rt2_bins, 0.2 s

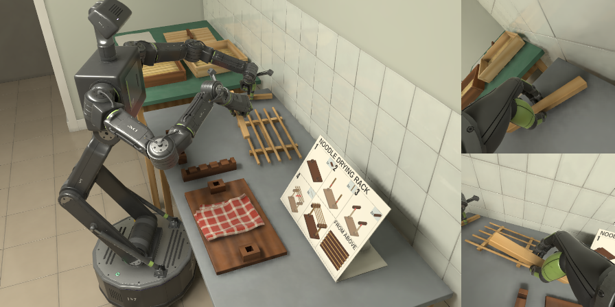R 515 -19 269, -8 42 -91, 95 31 6, 19, tips 14 29 125, 24 61 126, 6 63 126, -10 42 58, -21 41 53. L 523 561 26, 1 0 -100, 21 -98 0, 18, tips 15 -29 124, 23 -62 126, 6 -62 125, -10 -40 61, -21 -39 55. Base. Camera 666 -1524 1166, -10 80 -59, 99 10 -3

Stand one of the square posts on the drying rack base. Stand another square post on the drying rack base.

0 128 128 128 128 128 128 246 128 128 128 128 128 128 128 128 128 128 128 128 128 128 128 128 128 147 128 128 128 247 128 128 128 128 128 128 128 128 128 128 128 127 128 128 127 128 128 128
